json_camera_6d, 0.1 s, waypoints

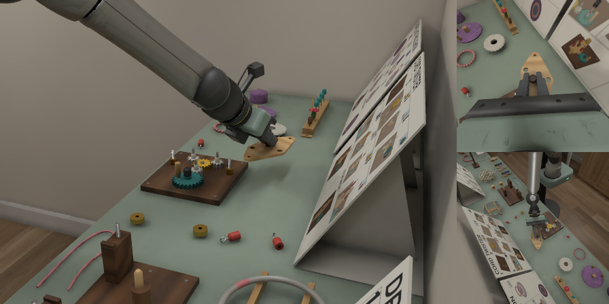R 82 -28 1005, 53 38 76, 71 30 -64, 14. Camera 1260, 0 -91 -42
{"arm": {"position": [0.082, -0.028, 1.005], "rotation": [0.469, -0.876, 0.113, 0.708, 0.296, -0.642], "gripper": 0.014}}

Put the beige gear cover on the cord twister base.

{"arm": {"position": [0.048, -0.028, 1.005], "rotation": [0.583, -0.813, -0.004, 0.500, 0.363, -0.786], "gripper": 0.008}}
